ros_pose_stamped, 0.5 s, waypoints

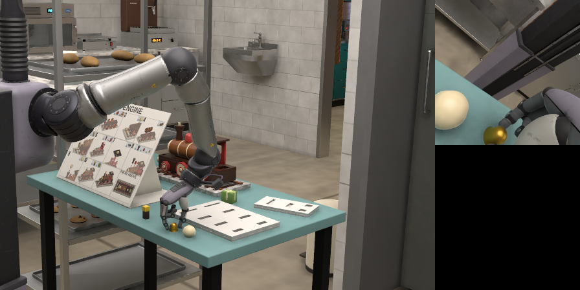R 285 -313 15, 0 0 -100, -80 60 0, 11, tips 12 22 105, 13 56 105, 6 36 62, -8 34 55. Base. Camera -1095 -1258 615, 84 50 -22, 51 -86 2
pose: {position: {x: 0.2853, y: -0.3131, z: 0.0152}, orientation: {x: -0.448, y: 0.894, z: -0.002, w: 0.000}}
gripper: {position: 0.0112}
thumb: {thumb_x: 0.0124, thumb_y: 0.0224, thumb_z: 0.1046}
index: {index_x: 0.0132, index_y: 0.0564, index_z: 0.1054}
middle: {middle_x: 0.0055, middle_y: 0.0360, middle_z: 0.0622}
ring: {ring_x: -0.0084, ring_y: 0.0338, ring_z: 0.0553}
base: {forward: 0.0000, left: 0.0000, turn_left: 0.000}

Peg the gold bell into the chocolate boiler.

pose: {position: {x: 0.2854, y: -0.3131, z: 0.0152}, orientation: {x: -0.448, y: 0.894, z: -0.002, w: 0.000}}
gripper: {position: 0.0000}
thumb: {thumb_x: 0.0134, thumb_y: 0.0306, thumb_z: 0.1029}
index: {index_x: 0.0137, index_y: 0.0486, index_z: 0.1038}
middle: {middle_x: 0.0055, middle_y: 0.0361, middle_z: 0.0613}
ring: {ring_x: -0.0084, ring_y: 0.0338, ring_z: 0.0551}
base: {forward: 0.0001, left: 0.0000, turn_left: 0.000}
